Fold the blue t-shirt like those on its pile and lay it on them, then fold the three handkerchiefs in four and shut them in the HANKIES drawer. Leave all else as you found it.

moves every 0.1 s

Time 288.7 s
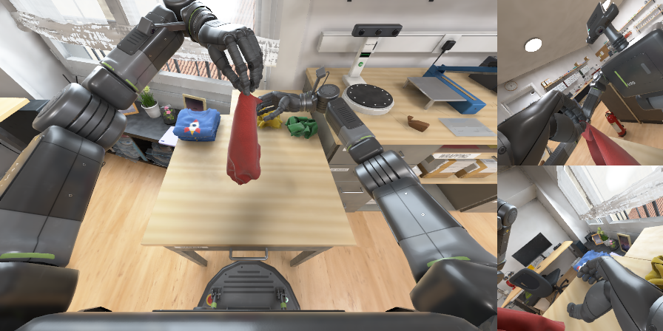C553 R509589372421526445443500582053t515513624i521581625m504581625r488581621l473583610e578583303 L497546332543579455445562556000t515456623i521443625m504446624r488449622l472447609e426550311 E500549

hold
hold
hold
hold
hold
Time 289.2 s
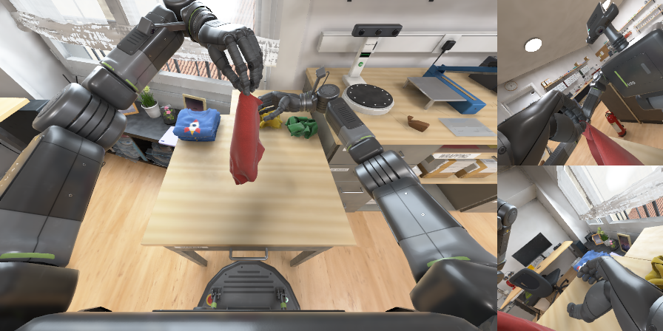C553 R509589372421526445443499582053t515513624i521581625m504581625r488581621l473583610e578583303 L497546332543579455445562556000t515456623i521443625m504446624r488449622l472447609e426550311 E500549

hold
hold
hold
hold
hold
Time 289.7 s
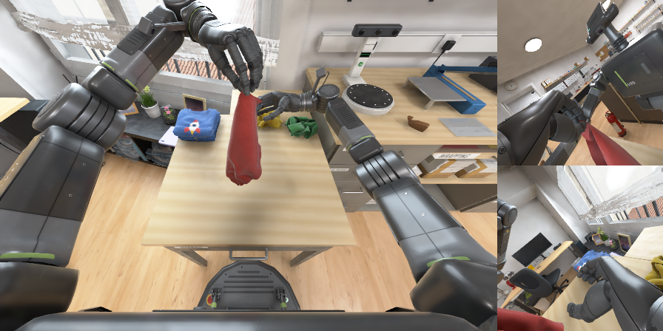C553 R509589372421526445443499582053t515513624i521581625m504581625r488581621l473583610e578583303 L497546332543579455445562556000t515456623i521443625m504446624r488449622l472447609e426550311 E500549

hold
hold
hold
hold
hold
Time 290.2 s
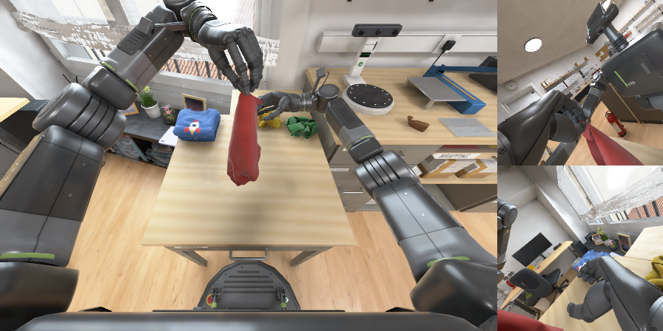C553 R509589372421526445443499582053t515513624i521581625m504581625r488581621l473583610e578583303 L497546332543579455445562556000t515456623i521443625m504446624r488449622l472447609e426550311 E500549

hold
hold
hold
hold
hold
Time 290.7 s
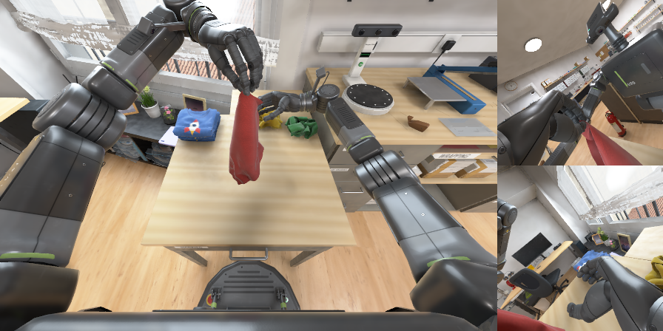C553 R509589372421526445443499582053t515513624i521581625m504581625r488581621l473583610e578583303 L497546332543579455445562556000t515456623i521443625m504446624r488449622l472447609e426550311 E500549

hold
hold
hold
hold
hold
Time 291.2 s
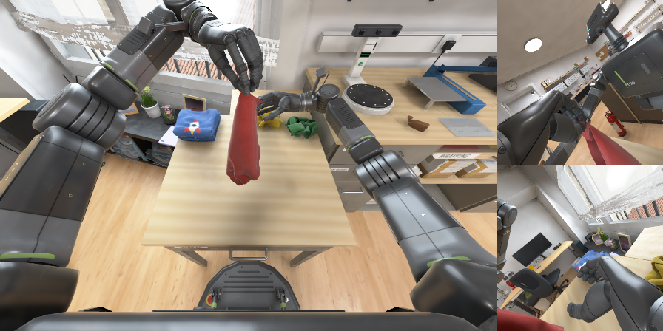C553 R509589372421526445443499582053t515513624i521581625m504581625r488581621l473583610e578583303 L497546332543579455445562556000t515456623i521443625m504446624r488449622l472447609e426550311 E500549

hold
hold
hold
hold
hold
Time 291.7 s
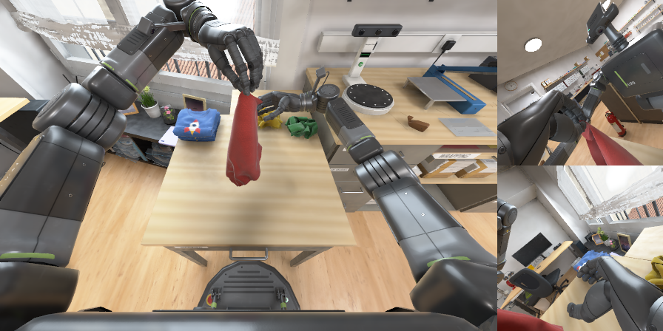C553 R509589372421526445443499582053t515513624i521581625m504581625r488581621l473583610e578583303 L497546332543579455445562556000t515456623i521443625m504446624r488449622l472447609e426550311 E500549

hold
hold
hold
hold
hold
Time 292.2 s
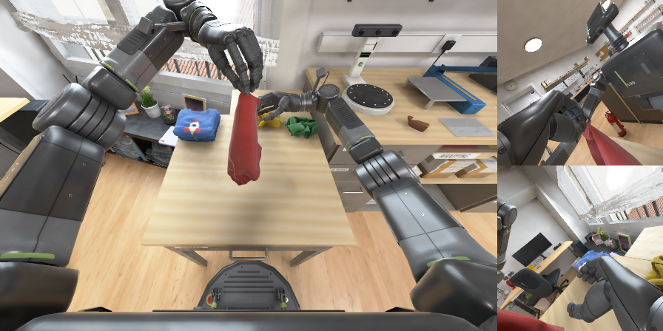C553 R509589372421526445443499582053t515513624i521581625m504581625r488581621l473583610e578583303 L497546332543579455445562556000t515456623i521443625m504446624r488449622l472447609e426550311 E500549

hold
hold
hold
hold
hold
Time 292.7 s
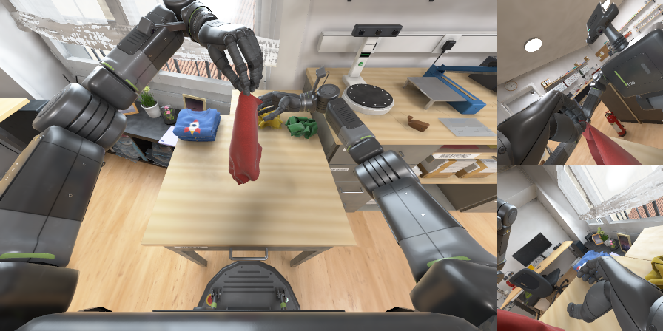C553 R509589372421526445443499582053t515513624i521581625m504581625r488581621l473583610e578583303 L497546332543579455445562556000t515456623i521443625m504446624r488449622l472447609e426550311 E500549

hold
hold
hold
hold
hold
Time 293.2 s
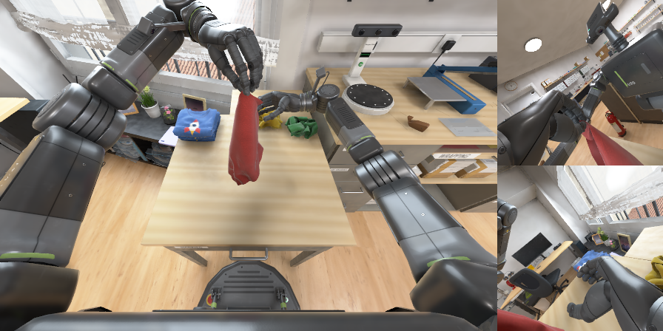C553 R509589372421526445443499582053t515513624i521581625m504581625r488581621l473583610e578583303 L497546332543579455445562556000t515456623i521443625m504446624r488449622l472447609e426550311 E500549

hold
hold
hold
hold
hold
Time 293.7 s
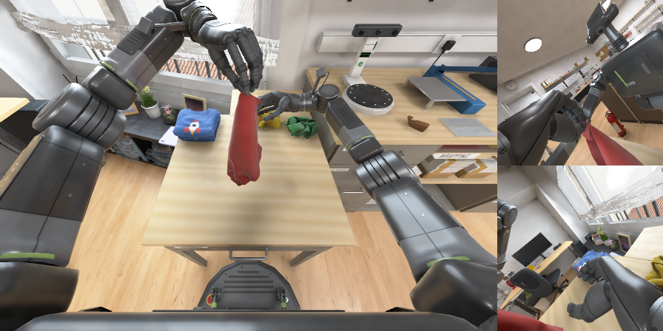C553 R509589372421526445443499582053t515513624i521581625m504581625r488581621l473583610e578583303 L497546332543579455445562556000t515456623i521443625m504446624r488449622l472447609e426550311 E500549

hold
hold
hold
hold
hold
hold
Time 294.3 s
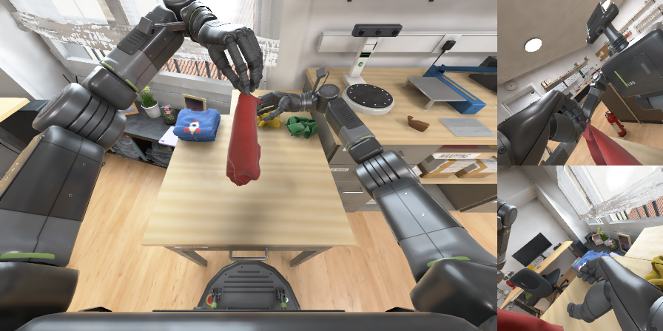C553 R509589372421526445443499582053t515513624i521581625m504581625r488581621l473583610e578583303 L497546332543579455445562556000t515456623i521443625m504446624r488449622l472447609e426550311 E500549

R499498497502497499500t500501500r500499500l500499500
R499498496505494498500t500502500i500498500m500498500r500498500
R498497495508491496500t500504500m500499500l500498500
R497496494509489495500t500502500m500498500r500498500l500500499
R497496493510488495500t500503500i500498500l500498500
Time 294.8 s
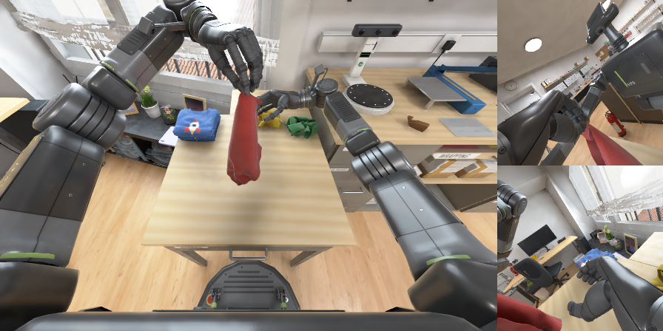C553 R509589371429535439433495574048t515516624i521579625m504580625r488579621l473582609e573578306 L497546332543579455445562556000t515456623i521443625m504446624r488449622l472447609e426550311 E500549

R497497492510487495500t500507499i500496499m500497499r500498500l500498500
R497497491510487495500t500501500i500499500m500499500
R496496491510488495500t500505500i500497500m500498500r500498500l500498500
R497497491510488495500t499498501i500499501l500499500
R497497490510488495500t500502500i500498500m500499500r500498500l500498500
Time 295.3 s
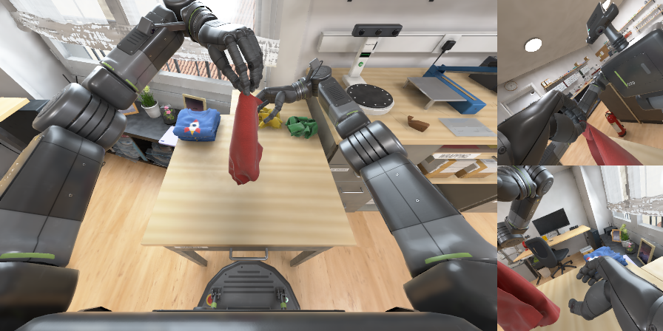C553 R508589367448552433418490556041t515521624i521576625m504577625r488577621l473579609e563567311 L497546332543579455445562556000t515456623i521443625m504446624r488449622l472447609e426550311 E500549

R496497489510488495500t500498500m500498500
R496497489510487495500t500500499i500499500m500498500r500498500
R497497489510487496500t500499500i500499500m500497500l500498500
R496497488510487497500t500501500r500498500
R497499487510487499500t500503500i500498500m501500500
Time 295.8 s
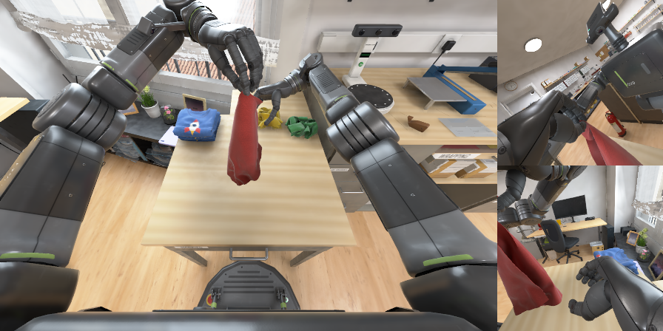C553 R507589363468568434406488533040t515519624i521574625m504574625r488575621l473577609e554559312 L497546332543579455445562557000t515456623i521443625m504446624r488449622l472447609e426550311 E500549

R497499487510487501500t500501500m500499500
R498501486510487501500t500503500i500498500l500499500
R497501486510487501500t499500500i500499500m500498500r500499500
R497502486509487501500t500503500i500498500m500499500l500499500
R497502486509487501500t500500501i500499500m500499500r500499500l500499500
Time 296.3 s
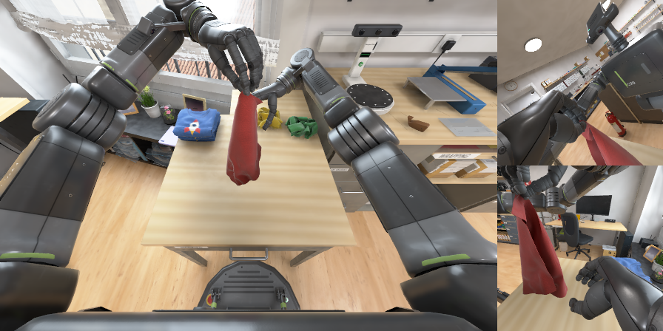C553 R506590357482579441402483507035t515522624i521572625m504573625r488573621l473575609e556562312 L497546332543579455445562556000t515456623i521443625m504446624r488449622l472447609e426550311 E500549

R497503485509486501500t500500501l500499500e504503500
R497503486509487501500t500499500m500501500r500499500l500499500e505502500
R498502488508489501500m500499500
R498502490506492501500
R499501494503496500500
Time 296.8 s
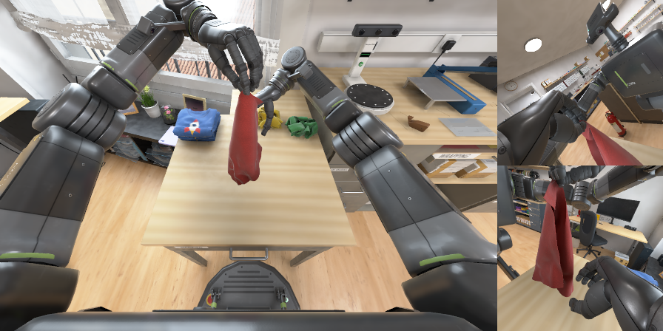C553 R505592352493587451403482483034t515522624i521571625m504572625r488572621l473574609e560564312 L497546332543579455445562557000t515456623i521443625m504446624r488449622l472447609e426550311 E500549

R500499497 L500499499
hold
hold
hold
hold
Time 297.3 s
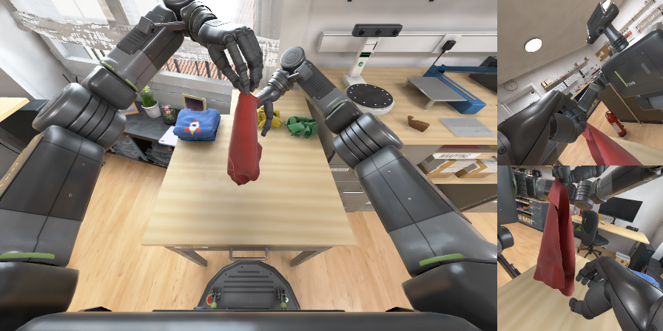C553 R505592351493587451403483483034t515522624i521571625m504571625r488572621l473574609e560565312 L497546332543579455445562556000t515456623i521443625m504446624r488449622l472447609e426550311 E500549

hold
hold
hold
R502498493499499500500t500501500r499499500l500499500
R504498487498499500500m500501500
R505499485498500500500t500505499i500497499m500499500r500499500
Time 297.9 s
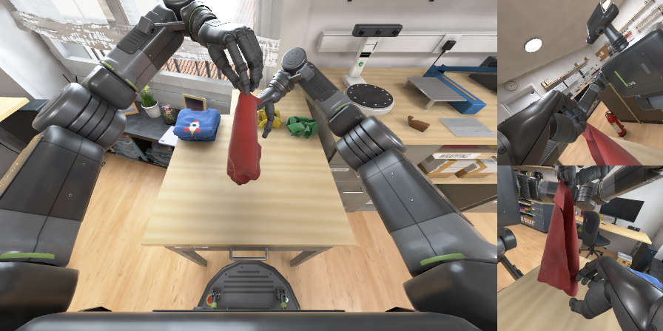C553 R506592348494586450403483482034t515523624i521571625m504572625r487571621l472574609e562566311 L497546332543579455445562556000t515456623i521443625m504446624r488449622l472447609e426550311 E500549

R505499485498500500500t500501500i500499500r500499500l500499500e516507496
R505499484t500504500i500498500m500499500l500499500e517506496
R505499483t500499500m500499500r500499500l500498500
R504500485t500502500
R503499489t500499500m500499500
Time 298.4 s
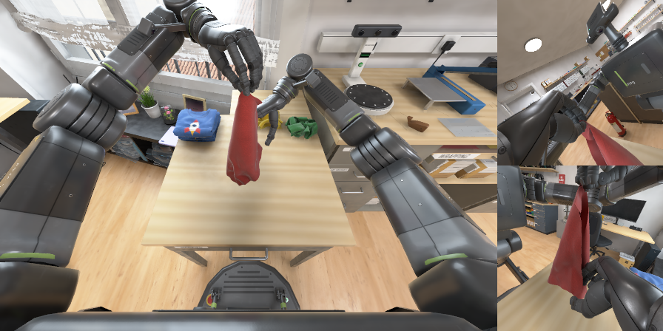C553 R508593341494586449403483482029t515525624i521569625m504570625r487570621l472572609e572571309 L497547332543579455445562556000t515456623i521443625m504446624r488449622l472447609e426550311 E500549

hold
R501499497i500501500
hold
R500499499i500499500r500496500l500496500
R500498500t500505499i500497499m500499500r500494500l500495500
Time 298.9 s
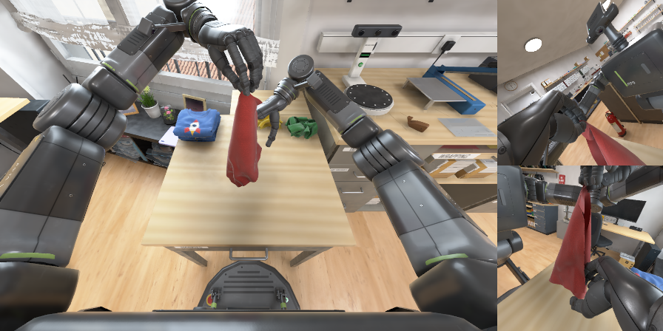C553 R509593340494586449403482482029t515525624i521569625m504570625r487568621l472570609e573572308 L497547332543579455445562556000t515456623i521443625m504446624r488449622l472447609e426550311 E500549

Rt500501500i500498500r500499500l500498500
Rt500503500r500497500l500498500
Rt501507499i500496500m500498500l500498500
Rt500499500i500501500m500501500r500499500l500500499
Rt500505499i500497499m500498500r500498500l500497500
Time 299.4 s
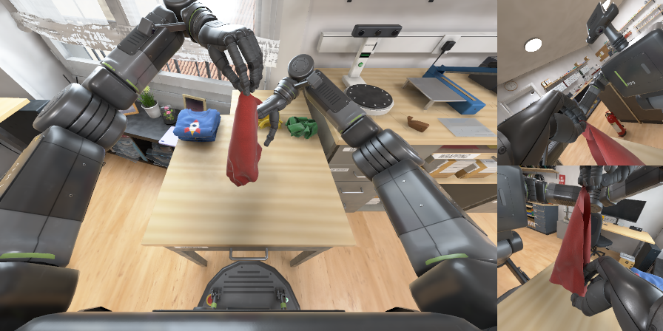C553 R509593341494586449403482482022t516530624i521566625m504568625r487565621l472567609e573572308 L497547332543579455445562557000t515456623i521443625m504446624r488449622l472447609e426550311 E500549

Rt499496501i500501500r500502500l500502500
Rt500501501i500497501m500496501r500499500l500499500
R500498500t500498501i500502501m500501501r500498500l500499500
Rt500505499i500498500m500499500r500496500l500497500
R500498500t500502500i500497500m500497500r500498500
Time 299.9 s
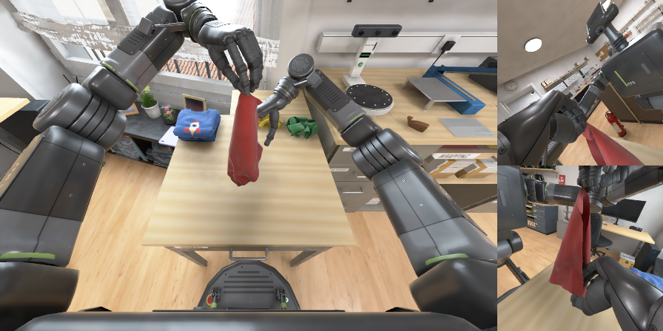C553 R509592341494585448403482482020t515531624i521565625m504566626r487562621l472565609e573572308 L497547332543579455445562556000t515456623i521443625m504446624r488449622l472447609e426550311 E500549

R499498500t500504500i500494500m500494500r500495500l500495500
R499498500i500495500
Rt500504501i500494500m500494500r500495500l501494500
R499498500t500504500i500494500m500494500r500495500l501494500
Rt500505500i500494500m500494500r500495500l500495500
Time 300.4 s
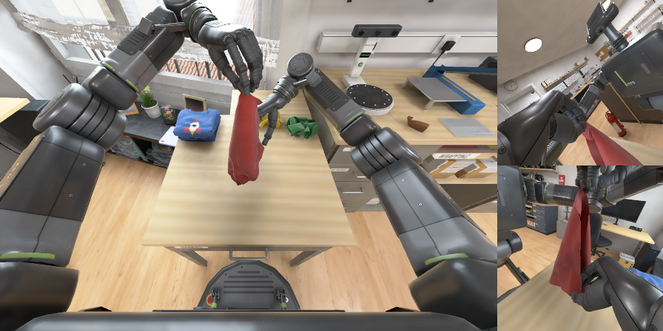C553 R508592341494585449403482482006t515536625i521556626m504557626r487556622l473557609e572571309 L497547332543579455445562556000t515456623i521443625m504446624r488449622l472447609e426550311 E500549

Rt500506500i500494500m500494500r500495500l500495500
Ri500494500m500494500r500495500l500495500
Rt500505500i500493499m500494500r500495500l500495500
Rt500507499m500494499r500495500l500495500
Rt500508499m500495499
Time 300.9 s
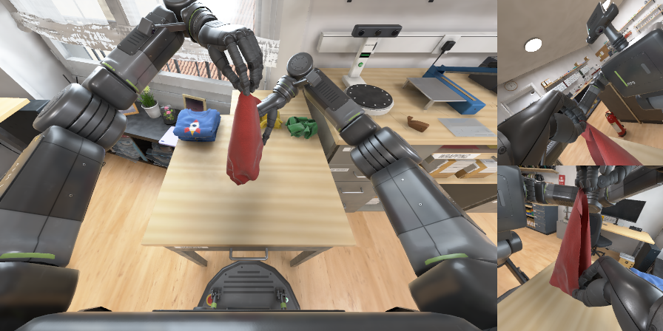C553 R508592341494586449403482482000t515539626i522552626m504550626r487548622l472550610e572571309 L497547332543579455445562556000t515456623i521443625m504446624r488449622l472447609e426550311 E500549

Rt500507497i499495498m500497498
Rt501514495i499490497m500496498
Rt502520492i498487495m501494497
Rt502521492i498487495m501494497
hold
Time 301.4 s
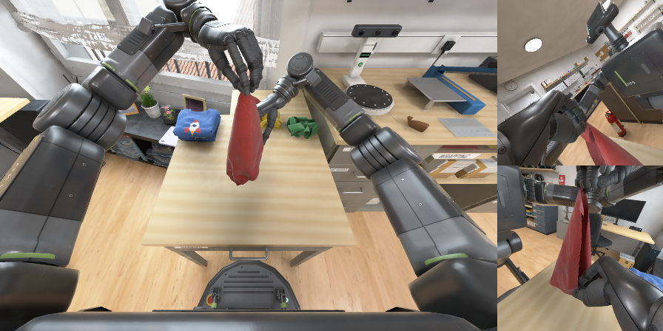C553 R508592341494586449403482482000t515540625i520551626m504549626r487547622l472548609e572571309 L497547332543579455445562556000t515456623i521443625m504446624r488449622l472447609e426550311 E500549

hold
hold
hold
hold
hold
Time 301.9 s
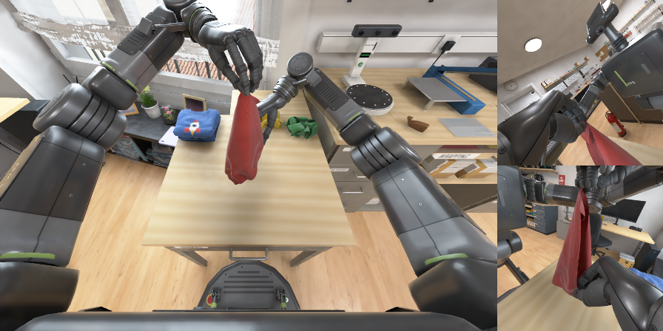C553 R508592342494586449403482482000t514540625i520551626m504549626r487547622l472548609e572571309 L497547332543579455445562556000t515456623i521443625m504446624r488449622l472447609e426550311 E500549

hold
hold
hold
hold
hold
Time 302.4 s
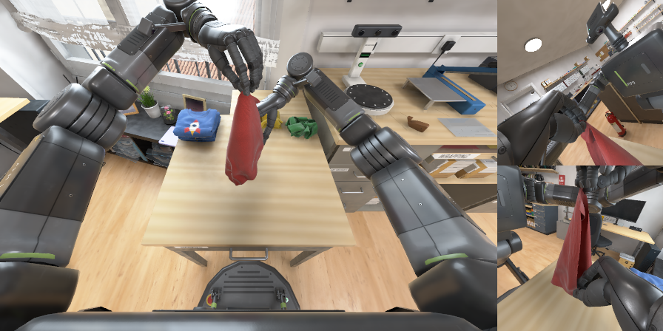C553 R508592341494586449403482482000t514540625i520551626m504549626r487547622l472548609e572571309 L497547332543579455445562556000t515456623i521443625m504446624r488449622l472447609e426550311 E500549

hold
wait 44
R502499499501503500500 L498500498500498500500
R504499500502506500500 L497501499500497500500e494507498
R507498501504510500500 L495503499500495500500e491512498
R508498502505512500500 L494504500500493500500e488513497
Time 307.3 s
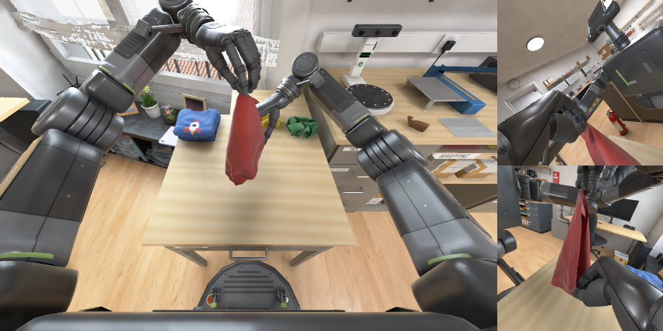C553 R509592342490587452402483490000t515540625i520551626m504548625r487547622l472548609e577572307 L496547332544579457443562554000t515456623i521443625m504446624r488449622l472447609e424552310 E500549

R509497502505514500500 L492504500500493500500
R508496502505514500500 L492504500500493500500
R508496501505514500500 L492504501500493500500
R507496500505513500500 L491504501500493500500
R507496500505513500500 L491504501500493500500
